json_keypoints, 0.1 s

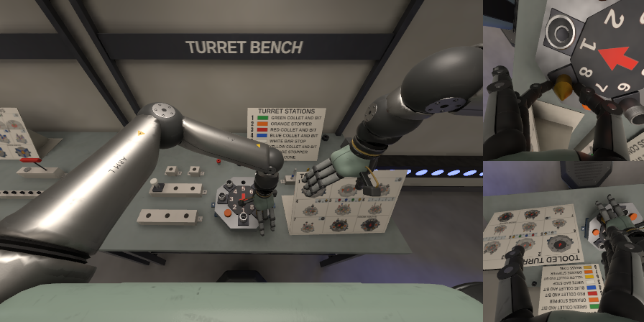R 372 -265 354, 0 0 -100, 0 100 0, 126, tips 0 -75 145, 23 74 147, 0 74 147, -23 74 147. L 406 -79 96, -6 1 -100, 96 27 -6, 32, tips 0 25 145, 23 -89 140, 0 -25 147, -23 -82 143. Base. Head 0 50. Camera 132 -2 752, 64 0 -77, 0 -100 0
{"right": {"points": [372.6, -264.8, 474.1, 372.3, -337.8, 354.0, 372.4, -191.7, 354.2], "thumb": [0.0, -75.3, 145.1], "index": [23.0, 73.7, 146.7], "middle": [0.0, 73.7, 146.7], "ring": [-23.0, 73.7, 146.7]}, "left": {"points": [413.1, -80.3, 215.5, 430.8, -72.0, 94.2, 380.6, -86.2, 97.2], "thumb": [0.0, 25.1, 144.5], "index": [23.0, -89.1, 140.0], "middle": [0.0, -24.9, 146.8], "ring": [-23.0, -81.9, 142.6]}, "base": [0.0, 0.0, 0.000], "head": [0.000, 0.872]}

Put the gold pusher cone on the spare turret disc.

{"right": {"points": [372.5, -264.9, 474.1, 372.4, -338.0, 354.1, 372.5, -191.9, 354.1], "index": [23.0, 73.6, 146.8], "middle": [0.0, 73.6, 146.8], "ring": [-23.0, 73.6, 146.8]}, "left": {"points": [413.0, -80.3, 217.2, 433.7, -71.1, 95.8, 377.5, -87.0, 99.1], "thumb": [0.0, 28.6, 144.5], "index": [23.0, -97.4, 133.3], "middle": [0.0, -27.6, 146.7], "ring": [-23.0, -98.1, 132.5]}, "base": [-0.1, -0.1, 0.000], "head": [0.001, 0.871]}
